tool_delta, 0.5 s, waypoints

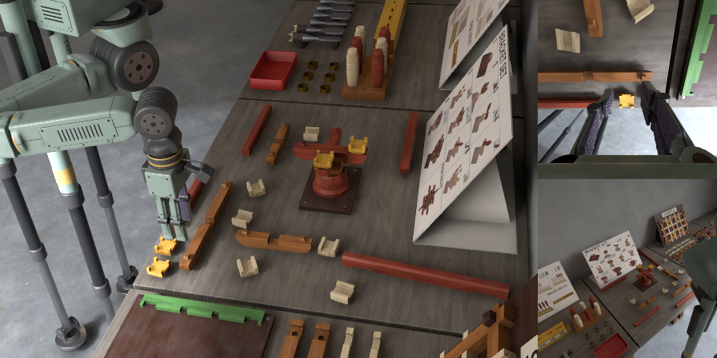R -240 849 984, 1 100 0, -29 1 -96, 44. Base. Camera 939, -5 61 79, 100 8 0

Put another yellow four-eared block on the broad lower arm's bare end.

R481516513499499501500
